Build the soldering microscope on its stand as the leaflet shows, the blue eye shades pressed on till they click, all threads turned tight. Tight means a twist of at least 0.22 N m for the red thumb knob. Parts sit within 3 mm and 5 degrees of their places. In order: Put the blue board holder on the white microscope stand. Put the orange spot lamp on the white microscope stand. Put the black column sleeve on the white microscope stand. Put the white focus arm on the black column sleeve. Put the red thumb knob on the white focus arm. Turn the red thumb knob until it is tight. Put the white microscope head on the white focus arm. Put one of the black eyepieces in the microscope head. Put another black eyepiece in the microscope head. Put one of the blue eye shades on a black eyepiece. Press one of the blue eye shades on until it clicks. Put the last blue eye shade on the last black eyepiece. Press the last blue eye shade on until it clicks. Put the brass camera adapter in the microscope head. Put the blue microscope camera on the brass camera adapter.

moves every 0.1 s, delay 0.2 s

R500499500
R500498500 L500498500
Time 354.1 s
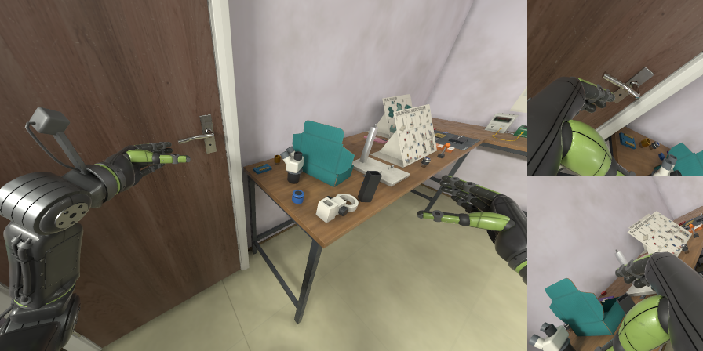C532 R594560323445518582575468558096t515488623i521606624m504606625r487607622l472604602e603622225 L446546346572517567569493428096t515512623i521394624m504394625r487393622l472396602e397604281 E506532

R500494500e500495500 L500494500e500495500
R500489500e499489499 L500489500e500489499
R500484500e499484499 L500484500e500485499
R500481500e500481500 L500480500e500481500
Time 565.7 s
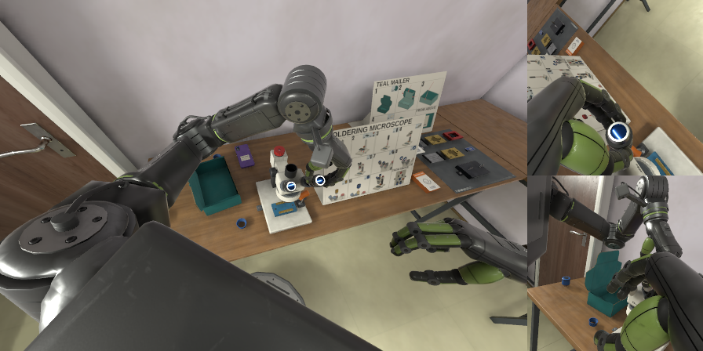C553 R564583265429571496443446562046t515516624i524577626m507577625r490540566l479539559e613593186 L534589312485599499401485496025t515475624i523435625m506434625r490457556l478459551e457577334 E526553

hold
L499504501504500501500
L499509503507500501500
L498509504
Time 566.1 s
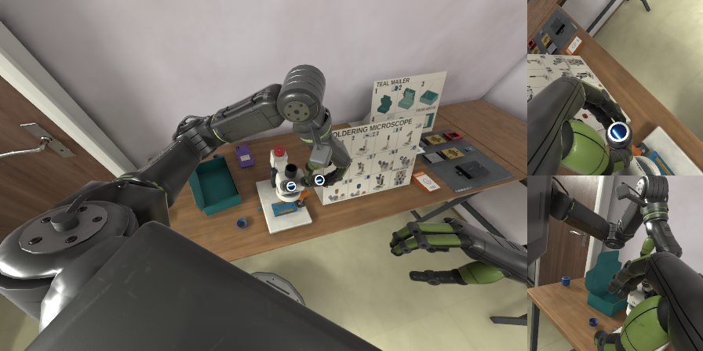C553 R564583265429571496443446562046t515516624i524577626m507577625r490540566l479539559e613593186 L534589313485599500401485495025t515475624i523435625m506434625r490457556l478459551e457577334 E526553

L497507504
hold
L499500501
L499499500501500500500
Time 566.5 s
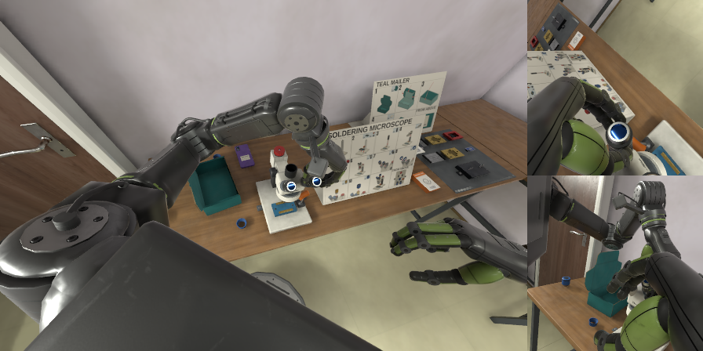C553 R564583265429571496443446562046t515516624i524577626m507577625r490540566l479539559e613593186 L533593314484599505401484495025t515475624i523435625m506434625r490457556l478459551e456578334 E526553

hold
hold
L498501501
L498503503
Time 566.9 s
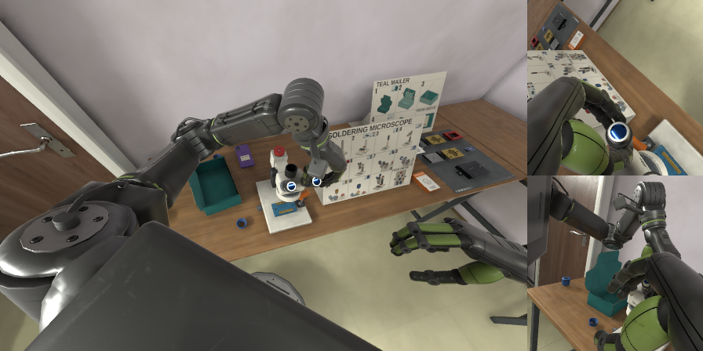C553 R564583265429571496443446562046t515516624i524577626m507577625r490540566l479539559e613593186 L533593315484599506401484495025t515475624i523435625m506434625r490457556l478459551e455578334 E526553

L498504503
L498504503
L498504503
L498504503
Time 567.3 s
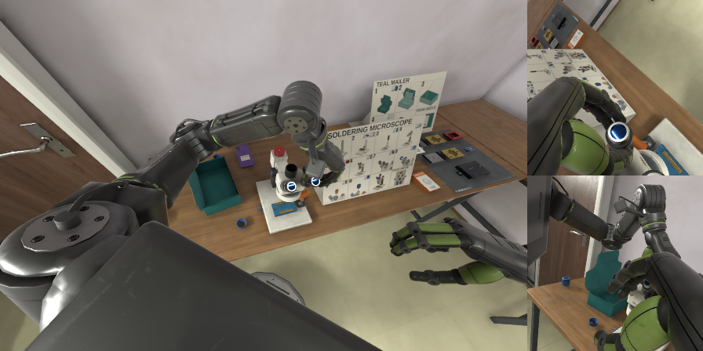C553 R564583265429571496443446562046t515516624i524577626m507577625r490540566l479539559e613593186 L533595316484599506401484495025t515475624i523435625m506434625r490457556l478459551e455579334 E526553

hold
hold
hold
hold
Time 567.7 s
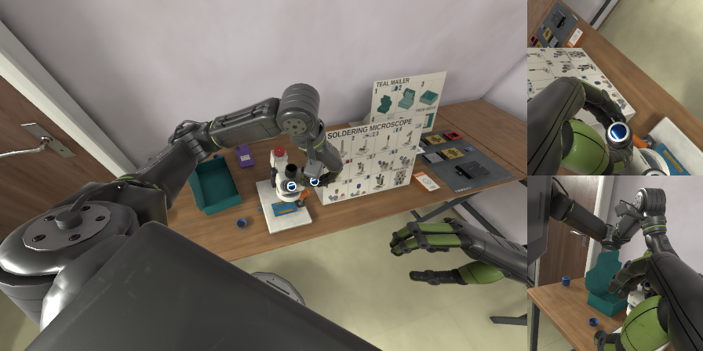C553 R564583265429571496443446562046t515516624i524577626m507577625r490540566l479539559e613593186 L533596317484599506401484495025t515475624i523435625m506434625r490457556l478459551e453580334 E526553

Lt500492498i500504499m500503499
Lt499500500i500501500m500501500
L498499499t500502500i500498500m500498500
Lt500504500i500495500m500496500
L499498499t500509500i500488500m500488500r500501502l500501501
L499496499t500516500i500480500m500481500r500500504l500501504
L500487497r500501504l500501503
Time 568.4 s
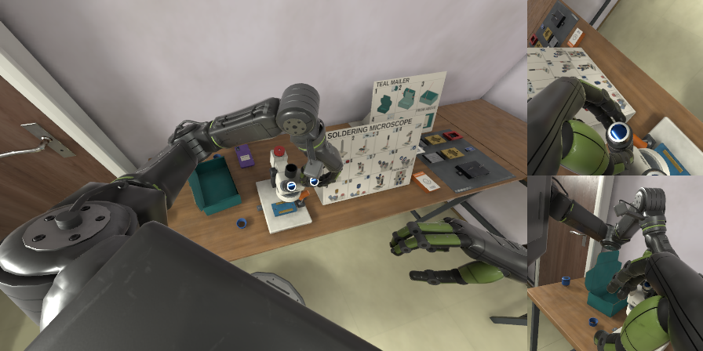C553 R564583265429571496443446562046t515516624i524577626m507577625r490540566l479539559e613594186 L533596317484599506401484495030t515478624i524433625m506432625r490457556l478459551e453580333 E526553

L502478495i500492500m500492500l501501505
L503469495t500502500i500498500r500503504e514478506
L502461495r500502504l501501504e511465509
L500456497l500500502e508455509
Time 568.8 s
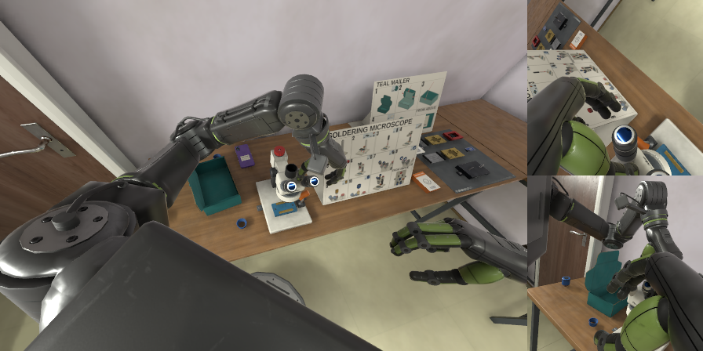C553 R564583265429571496443446562046t515516624i524577626m507577625r490540566l479539559e613593186 L533592316484599506401485495063t515492624i524414625m506414625r490458560l478460555e456577334 E526553

L499454499r500500502e505454507
L498452500500500500500r500500502e504454504
Re500501500 L498453500e503455501
L499453500e500456499
